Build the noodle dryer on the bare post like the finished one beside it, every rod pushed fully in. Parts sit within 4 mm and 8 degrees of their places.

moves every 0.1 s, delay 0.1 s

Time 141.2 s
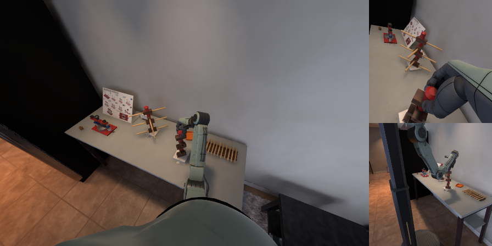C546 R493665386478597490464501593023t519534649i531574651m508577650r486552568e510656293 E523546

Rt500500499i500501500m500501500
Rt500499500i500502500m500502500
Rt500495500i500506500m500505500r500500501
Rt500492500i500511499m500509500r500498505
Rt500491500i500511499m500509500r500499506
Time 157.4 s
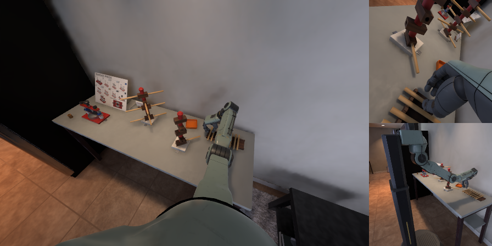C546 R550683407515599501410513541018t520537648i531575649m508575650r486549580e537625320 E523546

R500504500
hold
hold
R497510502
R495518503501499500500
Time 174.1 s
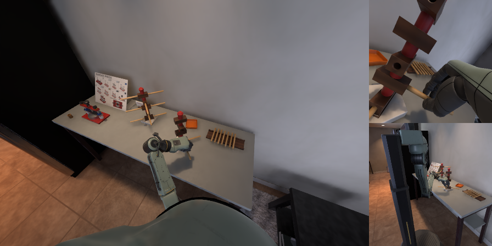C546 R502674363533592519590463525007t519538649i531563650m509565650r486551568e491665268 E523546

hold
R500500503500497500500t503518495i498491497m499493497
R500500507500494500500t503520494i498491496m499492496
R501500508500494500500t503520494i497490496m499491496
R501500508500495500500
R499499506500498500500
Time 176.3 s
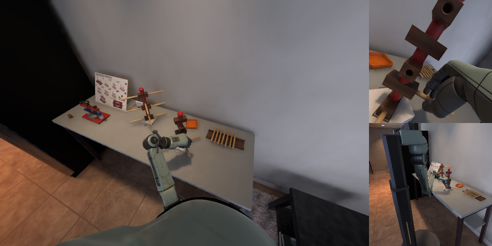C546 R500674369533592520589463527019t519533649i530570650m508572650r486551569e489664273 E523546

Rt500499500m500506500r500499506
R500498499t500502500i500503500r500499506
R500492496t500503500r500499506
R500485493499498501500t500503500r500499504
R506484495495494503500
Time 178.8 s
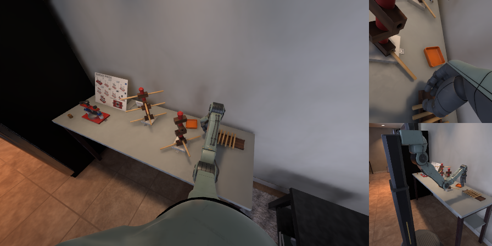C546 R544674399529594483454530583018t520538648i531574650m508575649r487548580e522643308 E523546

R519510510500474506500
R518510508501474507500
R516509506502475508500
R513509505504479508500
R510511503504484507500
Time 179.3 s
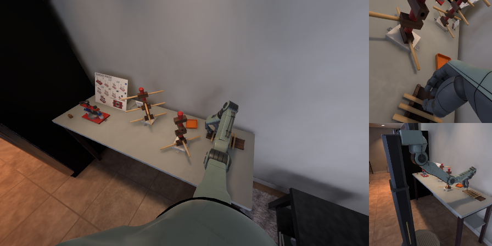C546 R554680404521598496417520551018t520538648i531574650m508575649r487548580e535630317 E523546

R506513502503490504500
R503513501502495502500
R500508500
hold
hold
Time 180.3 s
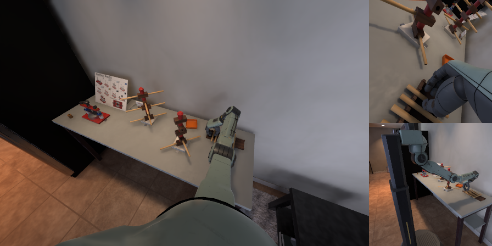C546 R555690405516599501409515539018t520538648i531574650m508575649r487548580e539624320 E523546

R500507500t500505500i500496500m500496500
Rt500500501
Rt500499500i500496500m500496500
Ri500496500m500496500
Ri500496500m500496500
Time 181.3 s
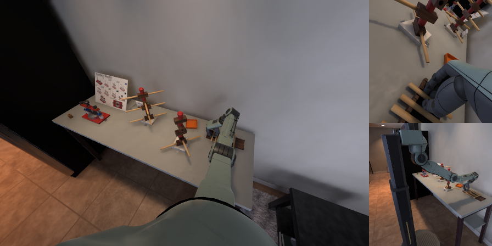C546 R555693405516599501409514539009t519537649i531565650m509566650r487548580e539623320 E523546

Rt501512497i499497498m499496498r500500496
R500498500t501513496i499496498m499495497
R499490500500501500500t501513496i499493498m500493497r500500496
R497482502499502500500t501512497r500500497
R492478505495507499500r500500497
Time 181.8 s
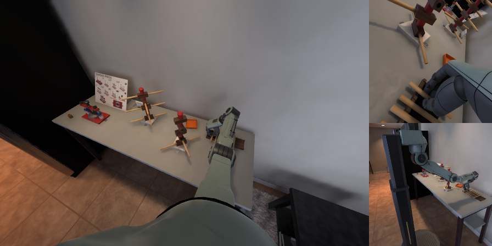C546 R555689406516599501410515540007t520540649i531566650m508566650r487548574e539624320 E523546

R485476509491513497500r500501497
R478476514489518496500
R473478517488521496500r500501497
R471480517489523495500
R470481516490524494500r500501497
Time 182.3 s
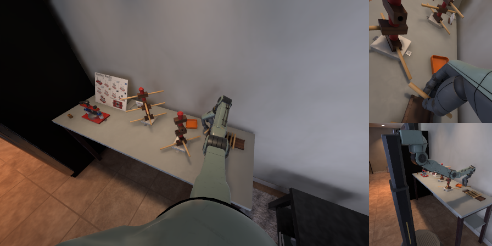C546 R544678411519596478427529561007t520539649i531565650m509565650r487549570e533617327 E523546

R469482515491524493500
R469482516492524493500
R468483515494524492500r500502499
R467483513496525491500
R467485512497525491500
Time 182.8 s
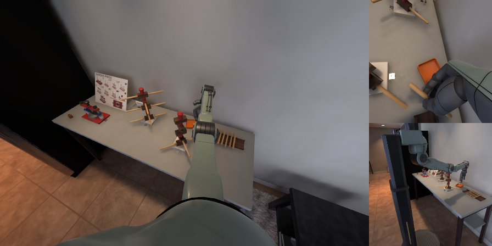C546 R527668419515588455466547581007t520539649i531565650m509565650r486551568e520604336 E523546

R467486511498524491500
R467487510500524490500
R467490508501524489500
R468492507503524489500
R469494505504524489500
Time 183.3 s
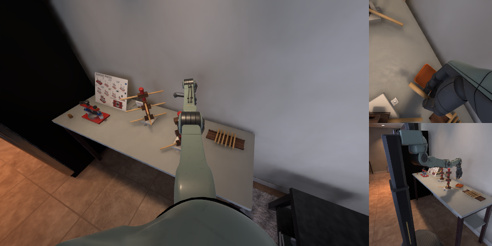C546 R508661424508585448516551585007t520539649i531565650m509565650r486552567e505594341 E523546

R470498503506524489500
R471501502508523489500
R473507500509523488500
R474509498510522488500
R476512496512521489500
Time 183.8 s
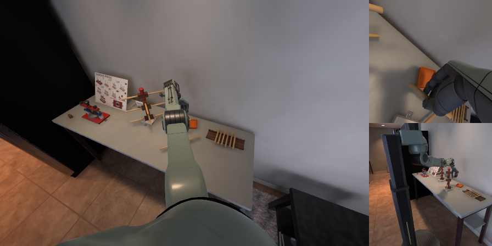C546 R493662426505590457561531573007t520539649i531565650m509565650r486552567e489591341 E523546

R478515494514521489500
R481518492516521488500
R483518490517519489500
R485518488517517490500
R489516487515514492500
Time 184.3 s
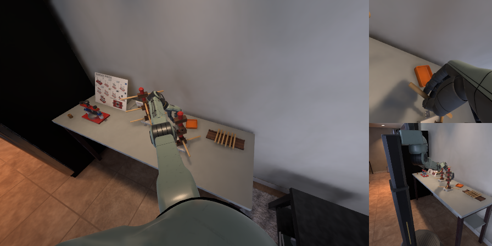C546 R482671423513597482588497547007t520539649i531565650m509565650r486552567e476604334 E523546

R496511488509508495500
R501508490504503498500
hold
hold
hold
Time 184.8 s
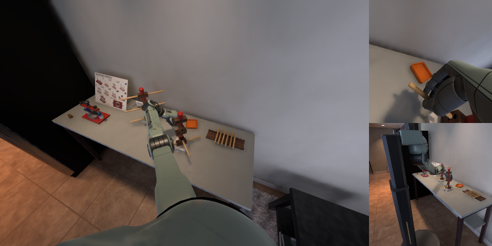C546 R480675419518598493592486537007t520539649i531565650m509565650r486552567e472616327 E523546

R501500499
R504498498
R507497496
R505498496
R502499497
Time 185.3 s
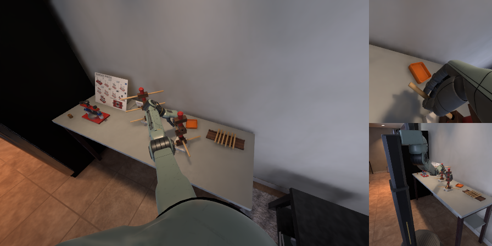C546 R482675418518598492592486537007t520539649i531565650m509565650r486552567e473619326 E523546

R501500497
R502500496
R503500495
R503499494
hold
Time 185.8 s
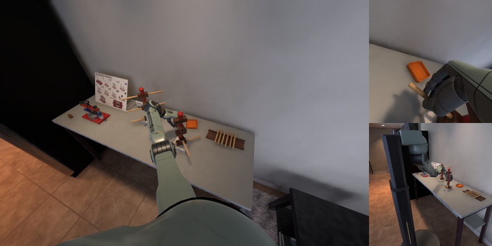C546 R483675415518598492592486537007t520539649i531565650m509565650r486552567e474622324 E523546

hold
hold
R502500495t501515496m499493497
R504499491501500500500t502519494i498492497m499491496
R504499489
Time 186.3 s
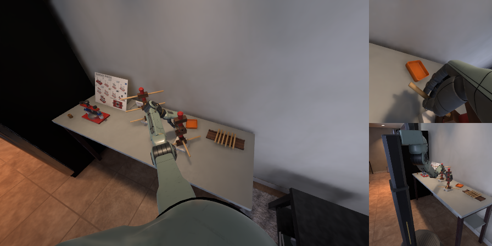C546 R484674413518598492592486537007t520539649i531565650m509565650r486552567e475625322 E523546

R503499491501500501500i498491497
R502500494
hold
R501500499
R501500498499501499500
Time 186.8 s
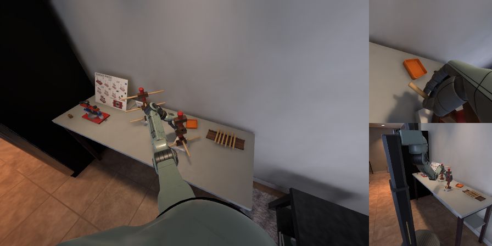C546 R485674410517598494592486537006t520540649i531565650m509565650r486552567e477631318 E523546

hold
R501501498499500500500t501514496i499493498m499493497
R501501497499500500500t500505499i500498499m500498499
Rt500499500i500501500m500501500
R501500497
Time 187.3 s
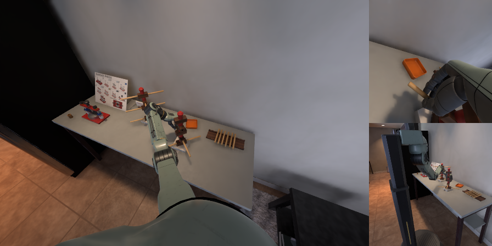C546 R485674410518598493592486536008t521539649i531566651m509566650r486552567e477631318 E523546

Rt499499500i499501500m500501500
hold
Rt499497500i500503500m500503500
Rt499494499i500508499m500508499r500498503
Rt499493499i500510499m499510499r500497507
Rt500496500i500508500r500497508
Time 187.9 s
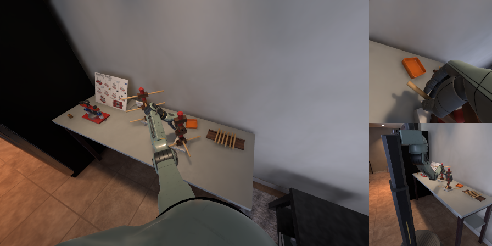C546 R485674409518598492592486536016t520535649i531570650m509570650r486552568e477631318 E523546

Rt500500501r500498508
R499491503499499500500t500503500
R497480507498498501500t500504500i500498500m500499500r500500504
R500468510495493505500t500504499i500499499m500501500
R505461510491487510500t500507498i500496499m500498499r500501500
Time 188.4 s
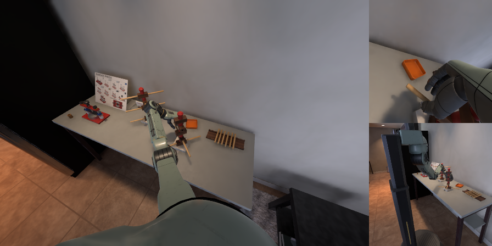C546 R484669411517598490591488539024t520534649i531577650m508577650r487548579e477627321 E523546

R511458508489483512500t500502500i500498500m500498500r500500501
R515461505489480511500t500503500i500499500m500499500r500500499
R519466503490477510500t501508498i499497499m500496499r500500497
R521471502491475509500t500499500i500500501m500500501r500500501
R525478500491473508500t500499500i500500501m500500501r500500501
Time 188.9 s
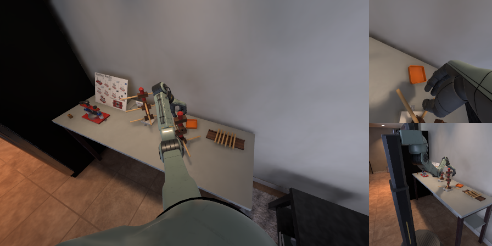C546 R491648414504597475570515570013t520542647i530573649m508574649r487549578e487621328 E523546

R528484498492472507500t500504499i500497499m500498499r500500499
R531491497493472506500t500498501i500500499m500499500r500500501
R533498497493472505500i500501500r500500501
R535506496494472504500m500501501
R537510495495472504500
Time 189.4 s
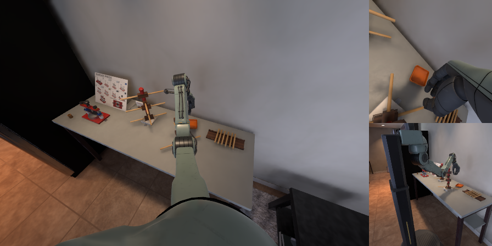C546 R508642412510593464523533592016t520539648i530574650m508574650r487548580e503621330 E523546

R539515495496472504500
R539518494497473505500
R539521493498473505500
R539523493499473505500
R538525493500474506500
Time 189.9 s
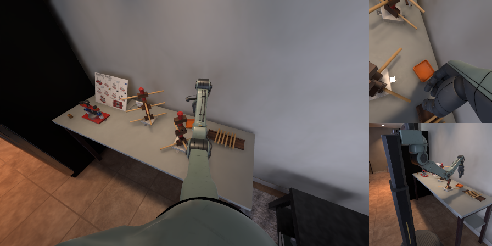C546 R529652409521592467471538587017t520538649i530574650m508574650r487549580e519624326 E523546

R538526492501475506500
R537527492503475506500
R536528492504475506500
R534530491506476506500
R533530491507477507500
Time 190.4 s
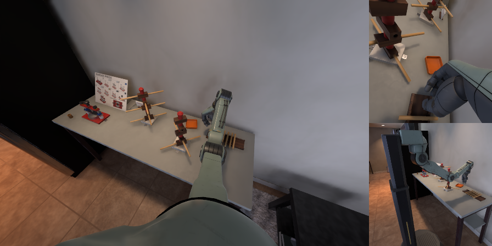C546 R550667405523596482429529564017t520538649i530574650m508574650r487549580e534625321 E523546

R530531491507480507500
R526530492508483506500
R517527494506488503500
R508521497503494501500
R502512500
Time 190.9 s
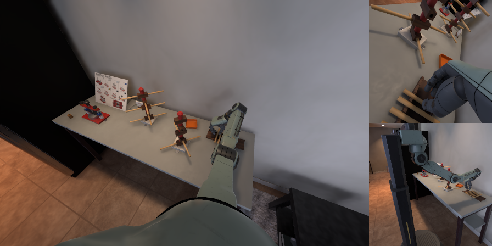C546 R562682402517599500410515542017t520538649i530574650m508574650r487549580e542624318 E523546

R500504500501500500500
hold
hold
R499509502
R497518503500499500500
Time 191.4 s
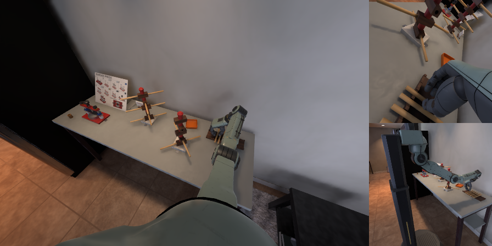C546 R562685402516599501410514541017t520538649i530574650m508574650r487549580e543624318 E523546

R497519503
R498513502t500502500i500498500m500498500
R499506500t500505500i500495500m500495500
R500502499
Rt500505500i500495500m500495500
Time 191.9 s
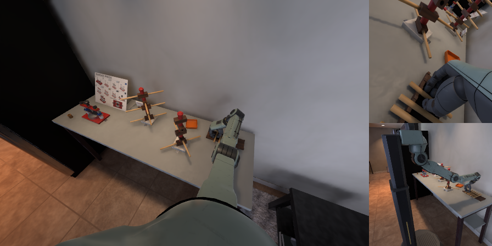C546 R561693403516599501409514540014t520539649i531573650m508572650r487549580e543622319 E523546

Rt499500500i500495500m500499500
Rt500503499i500499499m500499499
Rt500508497i499498498m500497498r500500498
Rt501513496i499497498m500495498r500500496
Ri499495499
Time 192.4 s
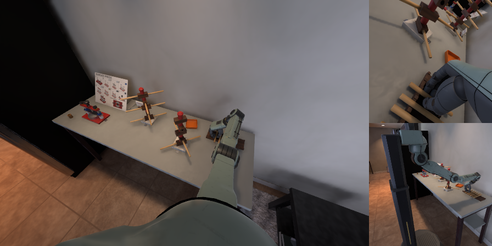C546 R561693403516599502409514540009t520542649i531569650m508570650r487549579e543623319 E523546

R500498501t501510497r500500496
R499491501i499495498r500500497
R496482502m499495497r500500497
R487474506499501499500r500501497
R476468512499503498500
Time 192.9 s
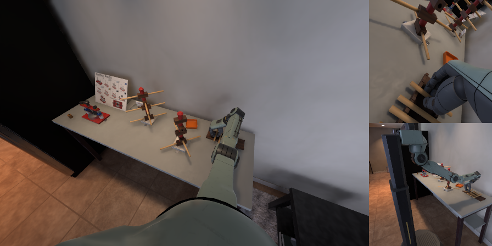C546 R561689403516599502409514540007t520543648i530569650m508569650r487549574e542623319 E523546

R464465517500504498500m500495498r500501497
R456464519500505498500
R451464517500506498500r500501497
R448465514501506498500
R446468510501506499500
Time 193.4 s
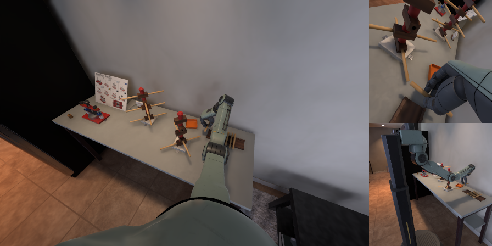C546 R541670412520598500414518547007t520543648i530569649m508569649r487550569e531624322 E523546

R445470507501506499500r500501499
R444472504502506499500
R443474500502507500500
R441478495503507500500
R440482490503507500500
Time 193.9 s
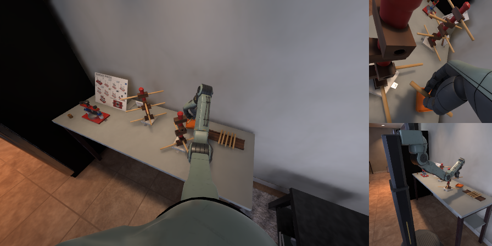C546 R510653416522597500421518558007t520543648i530569649m508569649r486552568e514627324 E523546

R441486485503508500500
R442490480503509501500
R443496475503509501500
R446501469503510501500
R452506463503511502500
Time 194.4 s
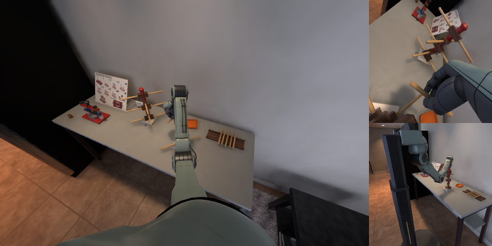C546 R474647405523597503433513573007t520543648i530569649m508569649r486552568e492639315 E523546

R459510458504513503500
R471516454504515505500
R483521452504516506500
R495521457503514506500
R504519466502512505500
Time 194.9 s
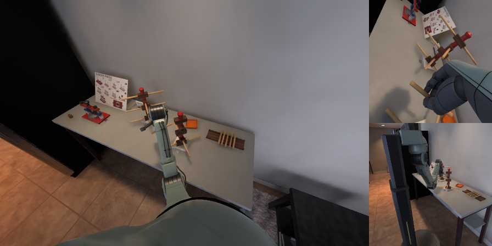C546 R458654384517598506452503588007t520543648i530569649m508569649r486552568e486653295 E523546

R510515481500508503500
R511511493500504501500
R507506499
hold
hold
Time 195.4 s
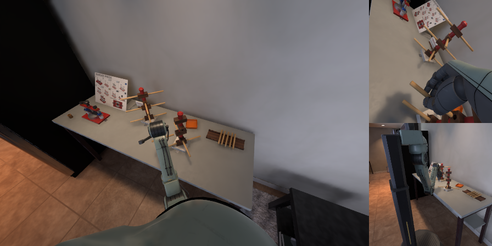C546 R461661374512599507464498593007t520543648i530569649m508569649r486552568e490660282 E523546

R503499501499498500500
R506498502499497501500
R508498503499498501500
R507499502
R506500502
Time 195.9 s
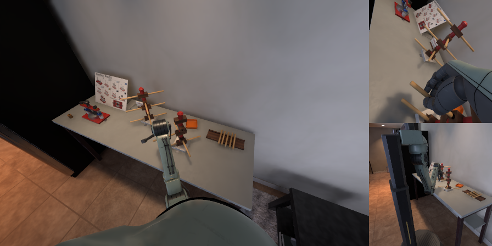C546 R463660374511599506461499592007t520543648i530569649m508569649r486552568e491660283 E523546

R505500502
R504499502
hold
hold
hold
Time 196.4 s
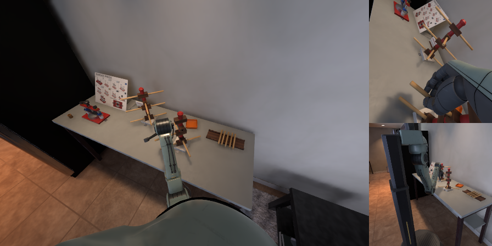C546 R465660375511599506461499592007t520543648i530569649m508569649r486552568e492660284 E523546

R505500502t502515495i499493498m499493497
R509500504500501501500t502516495m499492497
R511499505i499492498
R510499505
R507500503
R504501501500501499500t501512496i499494498m500494497
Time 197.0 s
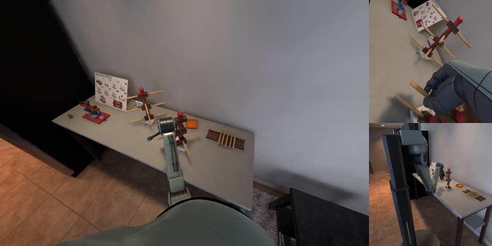C546 R470660377510599506462499592007t520543648i531569650m508569650r486552568e494659285 E523546

Rt500504499i500498499m500498499
R502501501501500499500t499500500i500501500m500501500
Rt499499500
R502500500i499501500m500501500
Rt499499500m500501500
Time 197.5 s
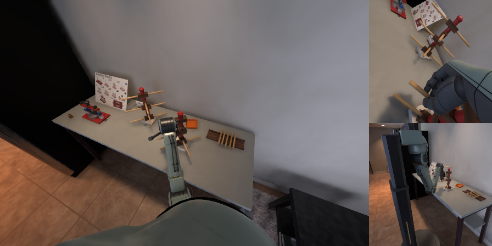C546 R470660378512599506462499593010t520541649i531571650m508570650r486552568e494660285 E523546

Rt500497500i500503500m500503500
Rt500493500i500506500m500507500r500499503
Rm500506500r500497507
Rt500496500i500504500r500497508
R499498500r500498508
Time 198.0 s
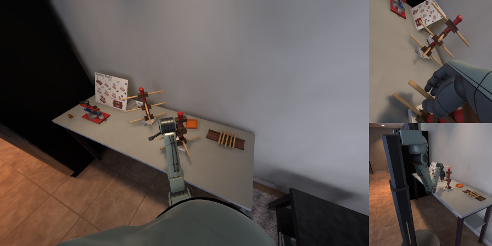C546 R470660378512599506462499593021t520536649i530576650m508577650r487550571e494660285 E523546

R496490500499501500500r500500505
R493481503499503500500t500502500i500498500m500498500r500500504
R493476517498509501500t500503500
R497475531496516502500t500509498i500496499m500496499r500500499
R504475541495521503500t500502500i500499500m500499500r500501500
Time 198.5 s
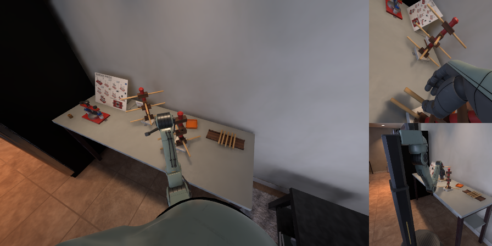C546 R468653381511599504469500595021t520536649i530576650m508576650r487548580e491656292 E523546

R511476545495525503500t500504499i500497499m500497499r500500499
R522479543496527503500t500497501i500500501m500501500r500500501
R533485538496528503500
R544492531496528503500m500501501
R551498525497527502500
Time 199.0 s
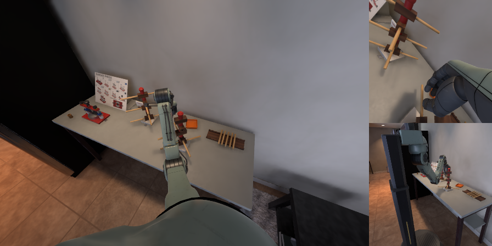C546 R477642403504599490515510598016t520539648i530574650m508575649r487548579e488638315 E523546

R556504519497526502500i500500499
R559508513497526502500
R560512508498525501500
R560513505498524501500
R561515502498523501500
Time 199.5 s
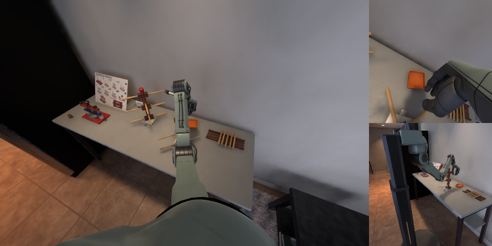C546 R506644412492598484560518578017t520538649i530574650m508575650r487549580e500630323 E523546

R561516499499523501500
R560518496499523500500
R559518494499523500500
R558519492499523500500
R557521490500523499500
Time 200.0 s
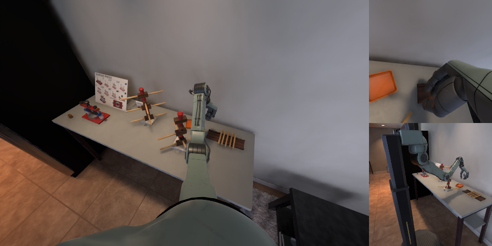C546 R539653411483598486587522544018t520538649i530574650m508575650r487549580e514627325 E523546

R556522488500524498500
R555523486500524498500
R553523485501523498500
R552524483501523497500
R551525481501522496500
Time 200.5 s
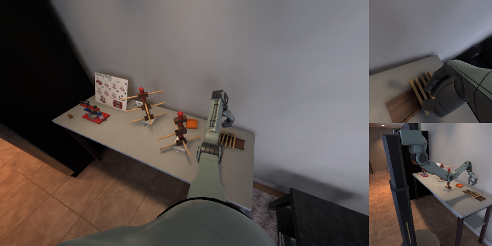C546 R572667403480598496598520497018t520538649i530574650m508575650r487549580e530625322 E523546

R549527480502522496500
R543527480502520496500
R535526481501517496500
R522523487500511497500
R510519494500505498500
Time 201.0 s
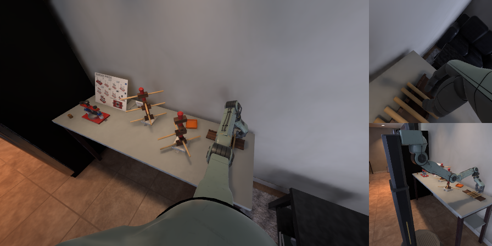C546 R595680394485599504592515464018t520538649i530574650m508575650r487549580e538624320 E523546

R503510499
hold
R500499500
hold
R500502500
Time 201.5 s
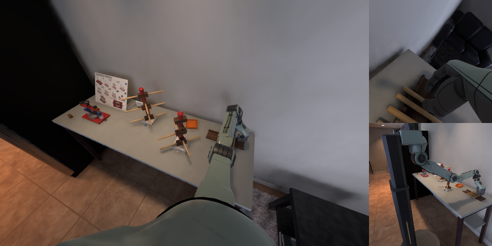C546 R598685392487599505590514460018t520538649i530574650m508575650r487549580e539624320 E523546

R501510500501499500500
R502517499501498500500
R502518498
R501514499t500501500m500498499
R500508500t500505500i500496500m500494499
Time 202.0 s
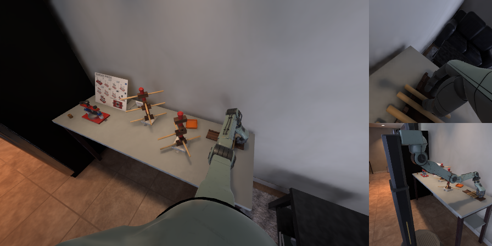C546 R598692392487599505591514461018t520538649i530574650m508575650r487549580e539625319 E523546

Rt499500500m500495500
R499500501t500499500i500496500m500496500
Rt500498500i500496500m500496500
Ri500496500m500495500
Ri500496500m500495500
